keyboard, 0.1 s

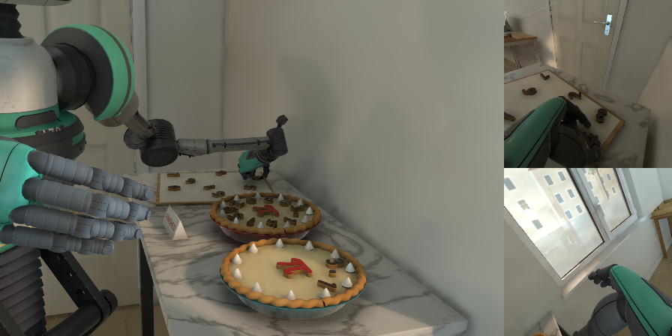R -134 146 446, 63 39 67, 75 -7 -66, 96, tips 15 -12 123, 21 106 124, 4 106 125, -13 107 122, -28 104 102. L 30 444 1553, 23 76 61, 93 1 -36, 20, tips 15 -22 124, 15 -71 126, 6 -43 74, -10 -40 66, -21 -39 59. Base. Camera 473, 1 27 96, 100 -3 0

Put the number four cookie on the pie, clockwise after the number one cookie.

L> f2
